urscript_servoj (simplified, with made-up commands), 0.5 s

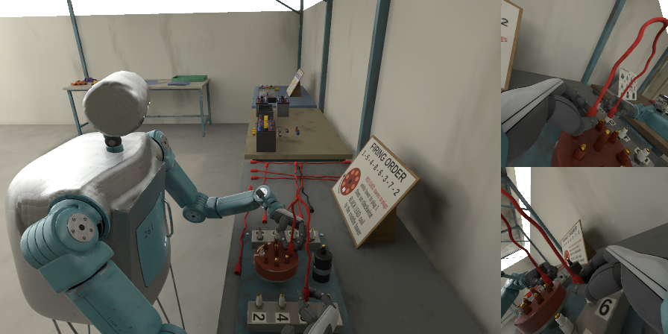R joints 38 11 -1 59 98 -76 -12, 554 -102 82, -32 94 -14, 93 34 13, 12, tips 20 33 124, 20 60 126, 5 59 125. L joints 26 14 -10 97 74 -58 18, 526 55 112, -13 -92 -38, -98 17 -9, 11, tips 21 -34 123, 21 -61 126, 4 -58 124. Torso joints 270. Base. Camera 442 -674 699, -4 91 -41, 100 4 -2
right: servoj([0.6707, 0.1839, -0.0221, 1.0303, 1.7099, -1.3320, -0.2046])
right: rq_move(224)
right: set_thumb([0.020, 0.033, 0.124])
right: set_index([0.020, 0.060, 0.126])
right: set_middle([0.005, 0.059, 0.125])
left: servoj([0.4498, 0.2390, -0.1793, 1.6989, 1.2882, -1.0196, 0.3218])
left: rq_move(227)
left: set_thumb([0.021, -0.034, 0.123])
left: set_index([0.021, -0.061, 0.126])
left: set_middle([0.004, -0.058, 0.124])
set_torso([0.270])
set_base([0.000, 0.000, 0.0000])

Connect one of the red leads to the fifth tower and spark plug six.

right: servoj([0.6614, 0.1899, -0.0268, 1.0678, 1.6933, -1.3266, -0.1678])
right: rq_move(254)
right: set_thumb([0.017, 0.058, 0.114])
right: set_index([0.020, 0.042, 0.118])
right: set_middle([0.004, 0.049, 0.121])
left: servoj([0.4526, 0.2432, -0.1847, 1.7191, 1.2638, -1.0308, 0.3580])
left: rq_move(254)
left: set_thumb([0.018, -0.056, 0.115])
left: set_index([0.020, -0.042, 0.119])
left: set_middle([0.004, -0.052, 0.121])
set_torso([0.268])
set_base([0.000, 0.000, 0.0003])
